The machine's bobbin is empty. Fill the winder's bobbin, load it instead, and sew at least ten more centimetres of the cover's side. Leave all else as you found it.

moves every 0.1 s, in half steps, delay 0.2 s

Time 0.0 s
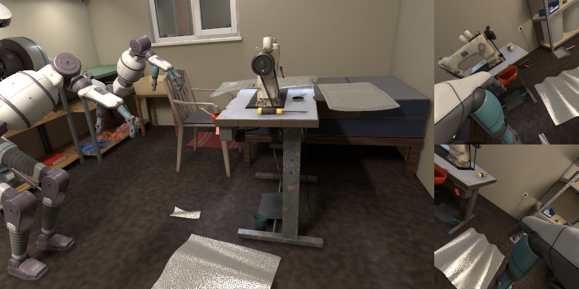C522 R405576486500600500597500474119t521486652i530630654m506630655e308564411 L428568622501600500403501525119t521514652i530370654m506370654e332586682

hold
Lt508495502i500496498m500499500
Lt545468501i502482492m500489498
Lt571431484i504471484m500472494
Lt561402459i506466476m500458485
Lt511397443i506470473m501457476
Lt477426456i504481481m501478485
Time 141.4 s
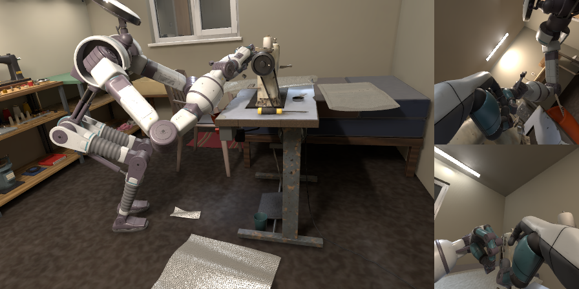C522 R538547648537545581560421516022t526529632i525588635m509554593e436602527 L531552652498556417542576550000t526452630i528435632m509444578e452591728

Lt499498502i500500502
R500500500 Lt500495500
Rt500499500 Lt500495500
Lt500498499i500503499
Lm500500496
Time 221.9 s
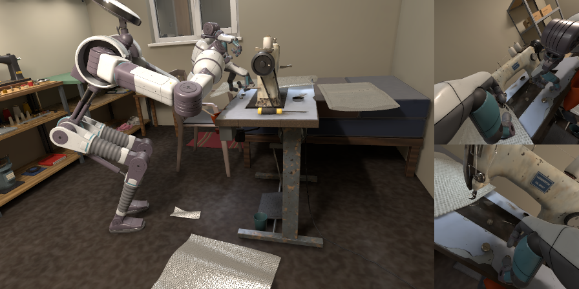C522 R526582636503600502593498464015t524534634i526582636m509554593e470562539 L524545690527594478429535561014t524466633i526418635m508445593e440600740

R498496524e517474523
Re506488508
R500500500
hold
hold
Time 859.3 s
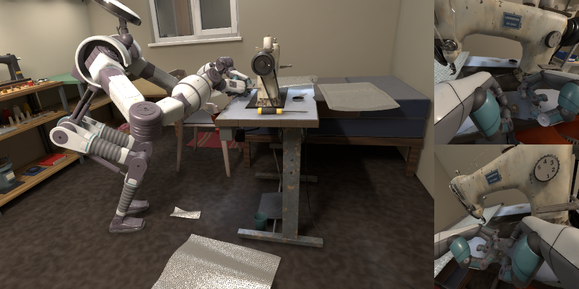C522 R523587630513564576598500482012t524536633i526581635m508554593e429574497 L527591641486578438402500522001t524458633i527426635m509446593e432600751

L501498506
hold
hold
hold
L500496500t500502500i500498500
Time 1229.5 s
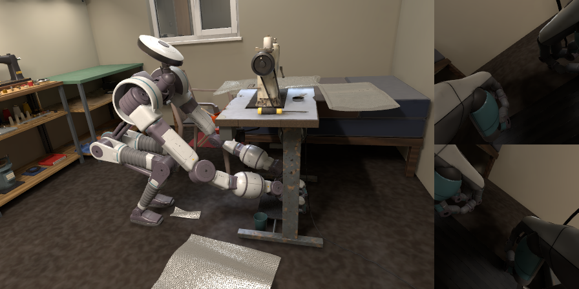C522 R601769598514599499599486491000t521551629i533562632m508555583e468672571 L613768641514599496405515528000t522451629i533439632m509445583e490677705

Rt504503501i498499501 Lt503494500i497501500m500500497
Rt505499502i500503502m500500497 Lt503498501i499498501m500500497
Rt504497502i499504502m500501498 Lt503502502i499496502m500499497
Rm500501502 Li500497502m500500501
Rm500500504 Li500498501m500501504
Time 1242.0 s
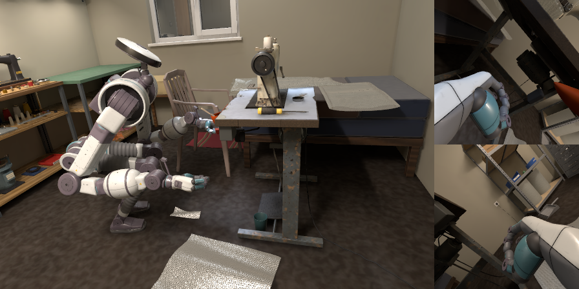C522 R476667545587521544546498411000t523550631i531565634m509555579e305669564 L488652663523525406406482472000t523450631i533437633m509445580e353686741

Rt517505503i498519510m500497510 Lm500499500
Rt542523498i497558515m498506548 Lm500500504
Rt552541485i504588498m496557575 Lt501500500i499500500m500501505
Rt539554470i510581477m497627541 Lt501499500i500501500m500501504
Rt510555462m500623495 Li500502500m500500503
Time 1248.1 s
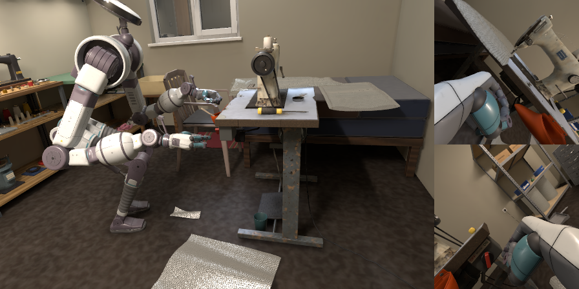C522 R480617550587520544545497411000t529554600i526559653m508554593e307626550 L488602663523524406405482473000t524452633i528435635m509445585e353636742

R507496504500498500500
R517494508
R528488513
R531486516
R527484517
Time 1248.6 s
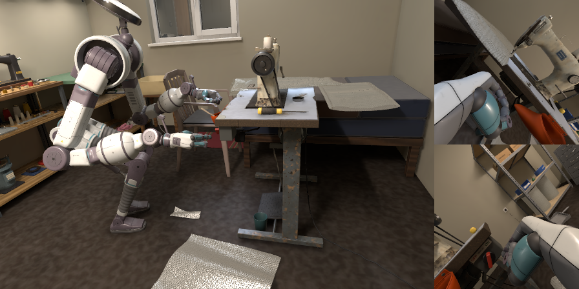C522 R482616550587520545546497411000t529554600i526559653m508554593e311627548 L488602663523525406405482473000t524452633i528435635m509445585e353636742

R518486519
R510488517
R503490513
R500492510
R499490512i499502501
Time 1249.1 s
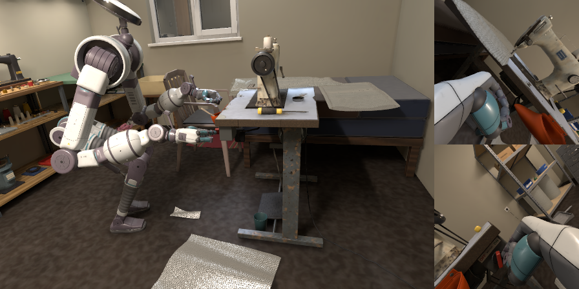C522 R487612555587520545546497411000t529554600i526559653m508554593e316630549 L488602663523525406405482473000t524452633i528435635m509445585e353636742

R501490513
R501492513
Ri500497499
Ri501496499
R504492507498498500500i501494498
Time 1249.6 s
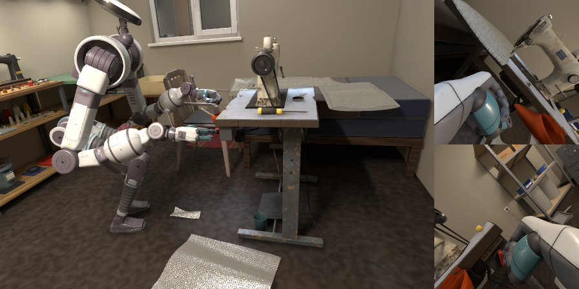C522 R486612556587521544546498411000t530555600i525564655m508554593e316631551 L488602662523525406405482473000t524452633i528435635m509445585e353636742

hold
hold
hold
R504492511i502491497
R505490514500500498500i502490497
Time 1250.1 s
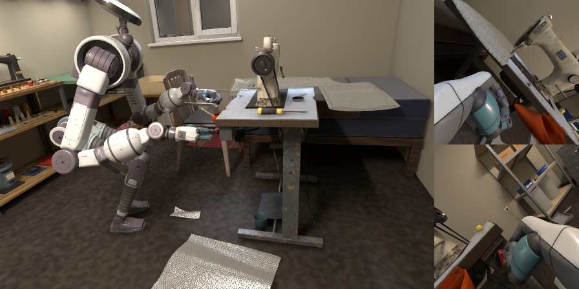C522 R487611556587521545546497411000t530555600i525564655m508554593e316631550 L488602663523525406405482473000t524452633i528435635m509445585e353636742

R505486515i502489496
R505488515i501492497
Ri501491497
Ri501494498
Ri501494498
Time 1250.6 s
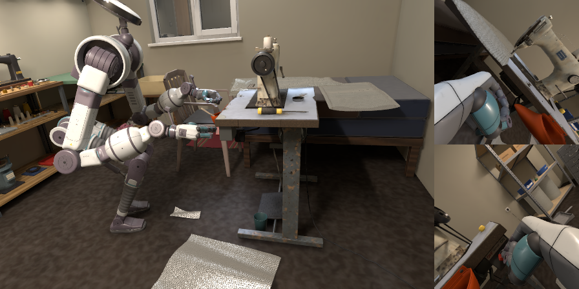C522 R487609558587521544546497411000t530555600i526558653m508554593e317632551 L488602663523525406405482473000t524452633i528435635m509445585e353636742

Ri500497499 Lt501498499
hold
R490502498 L499500498t501501500i500499500m500500501
R472502489i500498499 L496500491t500510503i498488502m500500504
R448504475i500499500 L492500484t500520503i497478502m500500506
R432508459i500501500e417448484 L489500479t500521502i497476501m500500506
R430510450e418442482 L489502477t500515501i498484500
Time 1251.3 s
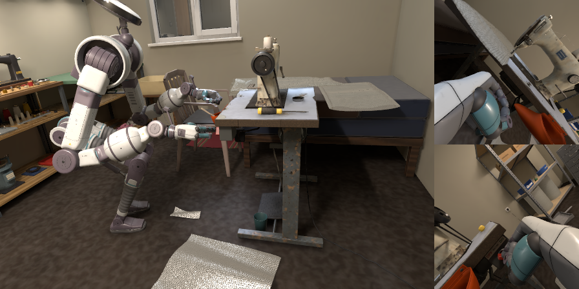C522 R484610557587521545546497411000t529554600i526558653m508554593e311628551 L488602662523524406405482473001t524458634i527427636m509446588e352637741

R443510455i500501500e431448486 L491502479t500508500
R464508471i500501501e458468494 L493502486501500502500
R484504488e482486500 Lt500501499
Re495498503 L500500498500500500500
hold
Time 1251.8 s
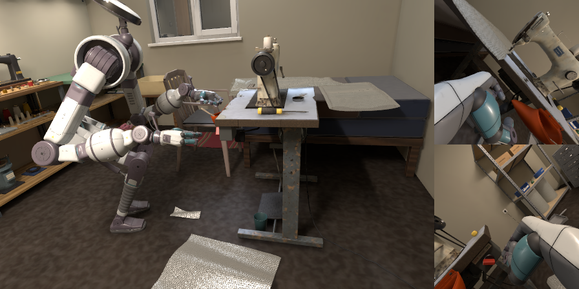C522 R470612547587521545546497411000t529555600i526560654m508554593e297618548 L485603657523525406406482472030t524477636i524407637m509446593e351638737

hold
hold
hold
hold
hold
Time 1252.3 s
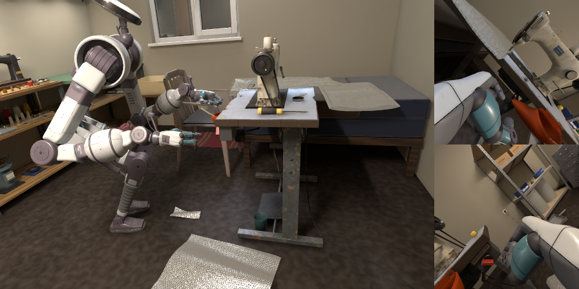C522 R470612547587521545546497411000t529555600i526560654m508554593e297618548 L485602657523525406406482472030t524477635i524407637m509446593e351638737

hold
hold
hold
hold
hold
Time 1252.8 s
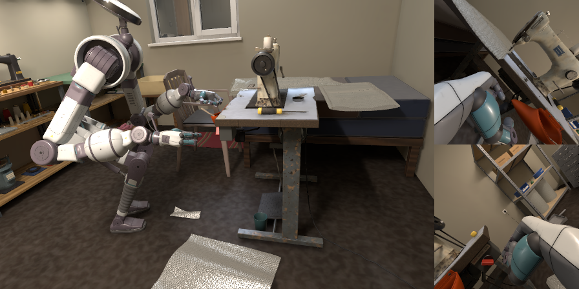C522 R470612547587521545546497411000t529555600i526560654m508554593e297618548 L485602657523525406406482472030t524477635i524407637m509446593e351638737

done
